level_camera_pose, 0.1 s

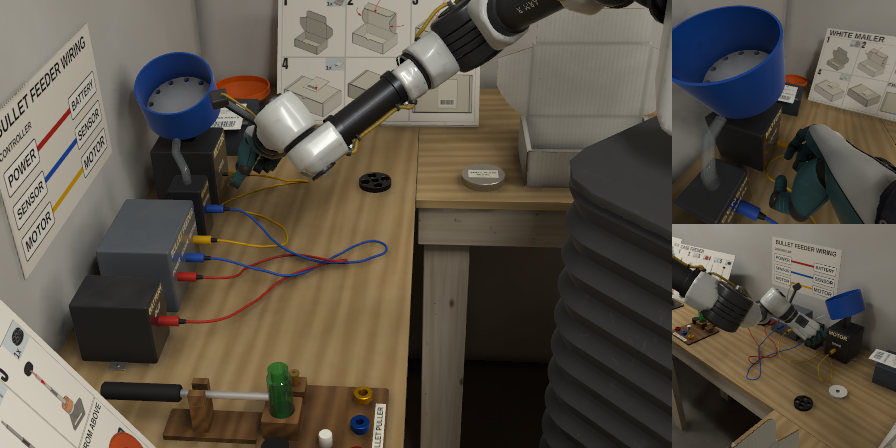R -199 727 1316, -49 87 7, 9 -3 100, 13, tips 17 27 106, 18 67 108, 6 43 74, -10 41 66, -22 39 59. Base. Camera 809, -2 53 85, 100 4 0
R450682579451587507509497600013t500500500i500500500m500500500r500500500l500500500 B500500500

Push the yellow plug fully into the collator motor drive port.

R451683592451586513509491599013m500500499l500500501
